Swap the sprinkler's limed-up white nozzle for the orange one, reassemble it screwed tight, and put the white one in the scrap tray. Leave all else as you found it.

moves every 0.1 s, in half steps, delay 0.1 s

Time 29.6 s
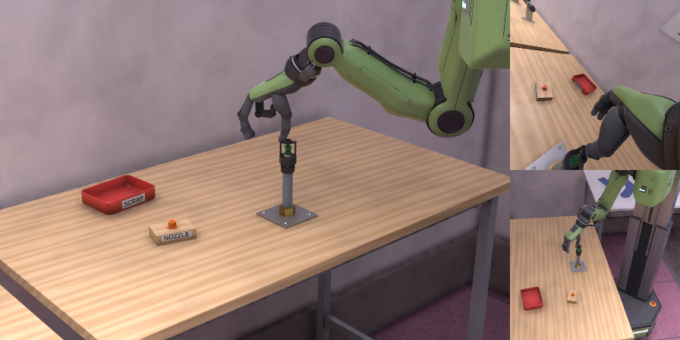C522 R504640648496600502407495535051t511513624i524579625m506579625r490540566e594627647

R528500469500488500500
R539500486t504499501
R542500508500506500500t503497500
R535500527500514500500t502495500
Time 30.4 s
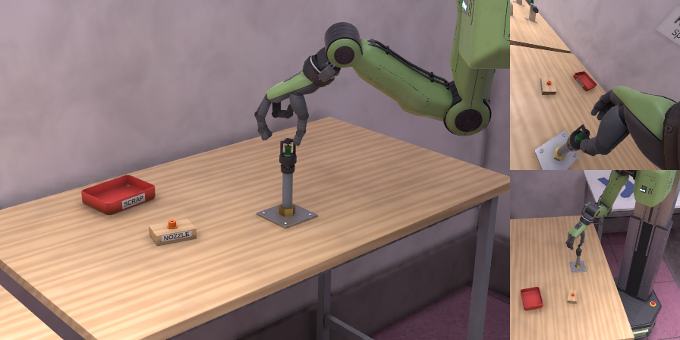C522 R513640650495600502408495540051t519513625i524579625m506579625r490540566e603626653

R462500504500500500500t498501500
R462498482500490500500
R472498466500484500500t500502500
R488498457500480500500
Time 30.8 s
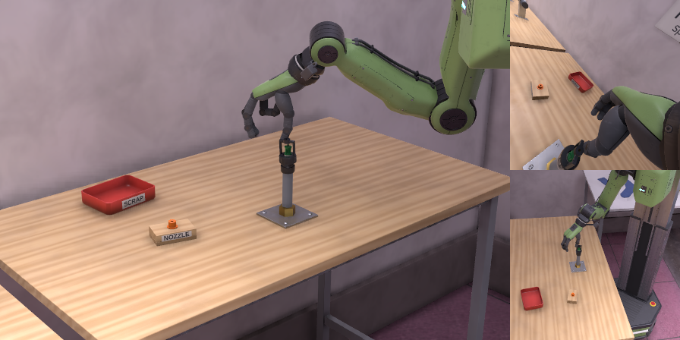C522 R506640652496600502409495541051t515513625i524579625m506579625r490540566e595626651

R508500458501482502500
R523498466500486500500
R522490478500492500500
R515482490
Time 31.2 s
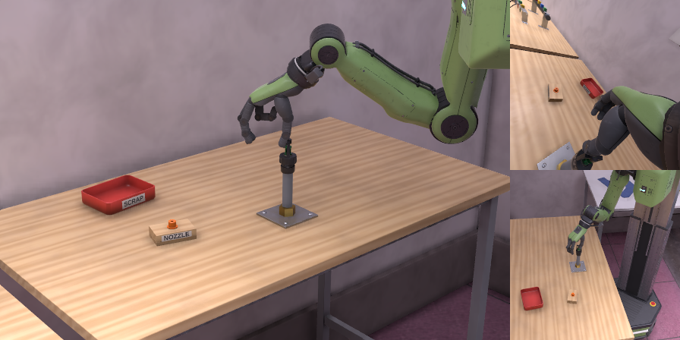C522 R507639643495600502404495528050t515514625i524579625m506579625r490540566e596628643

R526484502500504500500
R539488512500510500500
R542492515500510500500
R532498512500508500500
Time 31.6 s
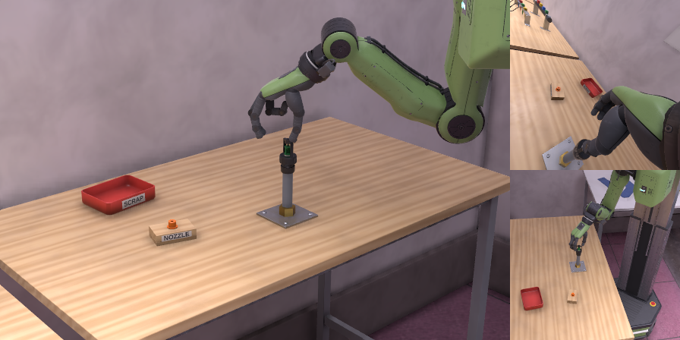C522 R513636644495600502405495532050t515514625i524579625m506579625r490540566e602627647

R515500504
R503500501
hold
hold
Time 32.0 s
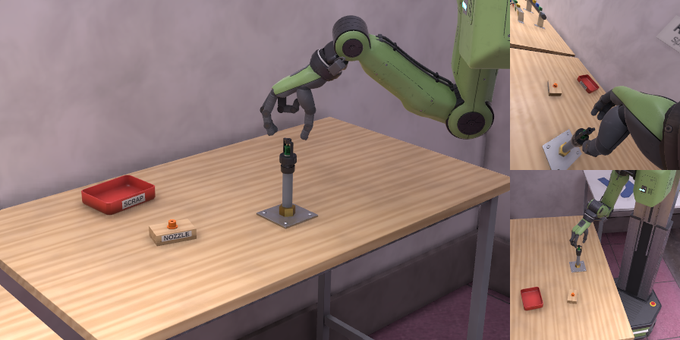C522 R516636645495600502406495534050t515514625i524579625m506579625r490540566e604627649

R500516500500498500500t500504500i500496500m500497500
R500532500i500498500m500498500
R502542499500496500500t500503500i500497500m500497500
R500542500500496500500t500505500i500498500m500498500
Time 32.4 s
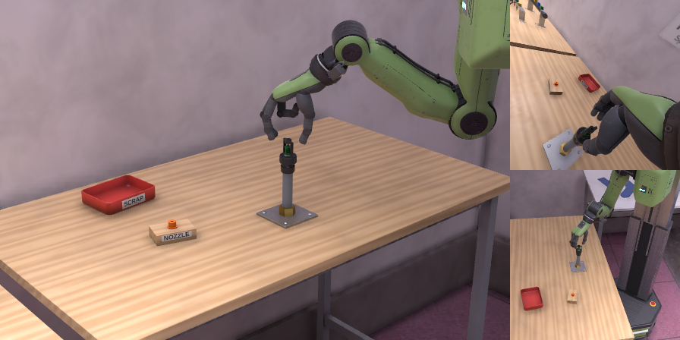C522 R516639645495600502406495533045t515517625i524577625m506577625r490540566e606627648

R500540500500496500500t500500499i500499500m501500500
R500534500500496500500t500499500
R502520499t500498500
hold
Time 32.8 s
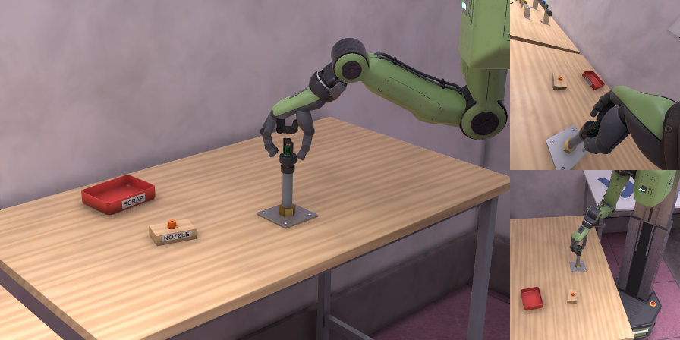C522 R516648645495600502405495530042t515518624i524576625m507576625r490540566e610627647

Rm499499500
Rt500504500i500496500m499496500
Rt500505500i500495500m500495500
Rt500505500i500495500m500495500
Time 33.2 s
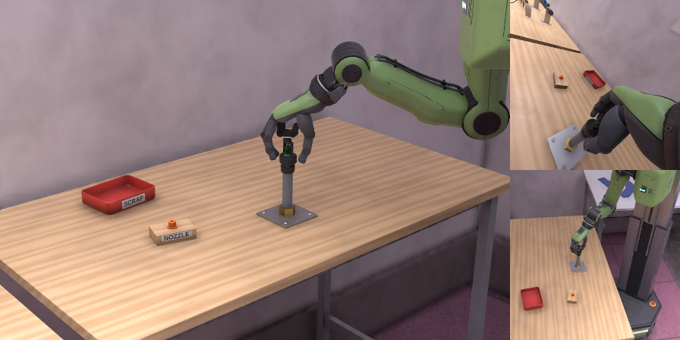C522 R516649645495600501405495530039t515519624i524574625m506574625r490540566e611627647

Rt500505500i500495500m500495500
Rt500504500i500495500m500495500
Rt500504500i500495500m500495500
Rt500501500i500499500m500499500
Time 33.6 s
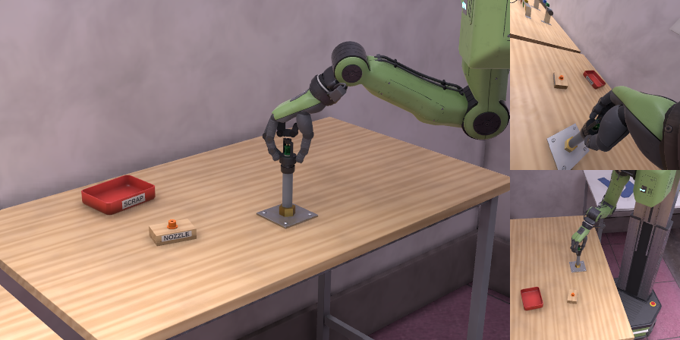C522 R516649645495600501405495530030t515523625i524568626m506569626r490540566e611627647

Rt500507498i500498499m500498499r500500499
R500500500t501513497i499495499m500496498r500500497
Rt501516496i499493498m500493497
Rt501514496r500500497
R500496500t501514497i499492498m500492498r500500497
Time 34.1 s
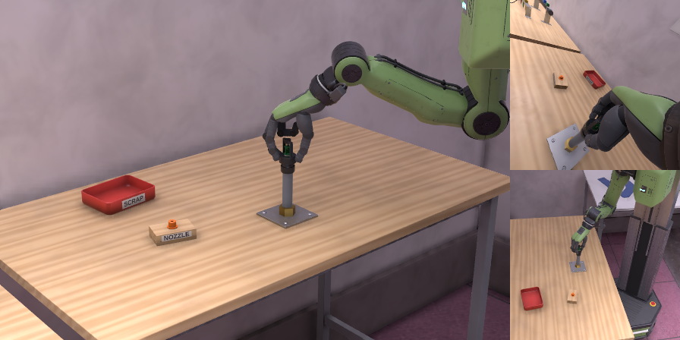C522 R516649645495600501405495530028t515525624i524568626m506568625r490540564e611627647

R500492500
Rr500500497
hold
R500498500t502515496r500501497
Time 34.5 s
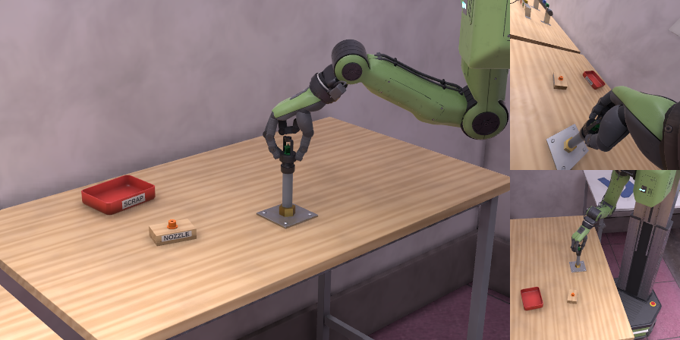C522 R516648645495600502405495530027t515525624i524567625m506568625r490540560e610627647

hold
R500496500
R500480500500502500500r500501498
R500460500500504500500
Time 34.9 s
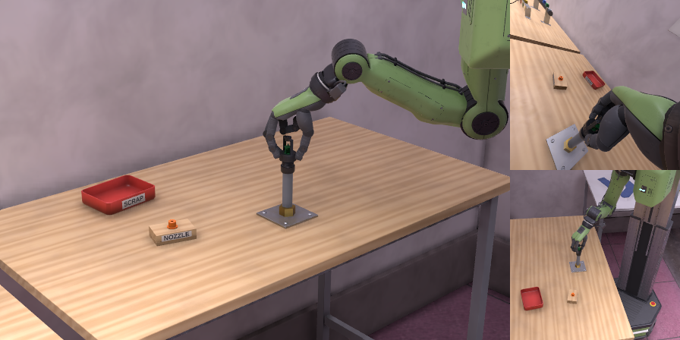C522 R516647645495600502405495530027t515525624i524567625m506568625r490541558e610627647

R499446498500504500500
R494444492
R485462467500488500500
R472486440500474500500
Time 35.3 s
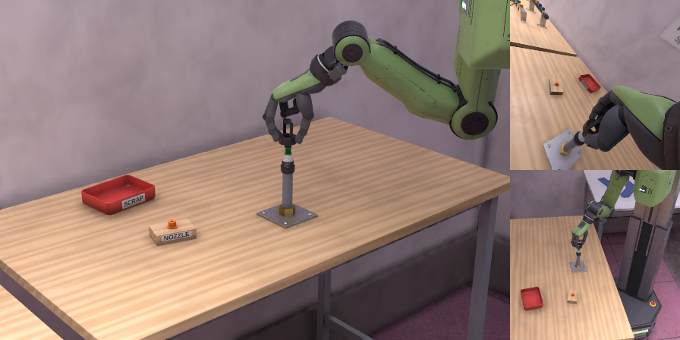C522 R516637645495600502406495533027t515525624i524567625m506568625r490542556e604627648

R466504424499466498500
R463514419500462500500
R463520419500462500500
R465526422500466500500
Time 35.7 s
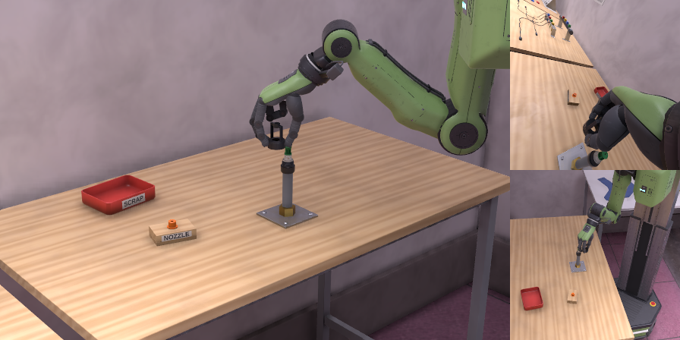C522 R508637628495600501400495507027t515525624i524567625m506568625r490542556e595630626

R475540445498478501500
R487552470498490501500
R497556488
R501554497500500500500
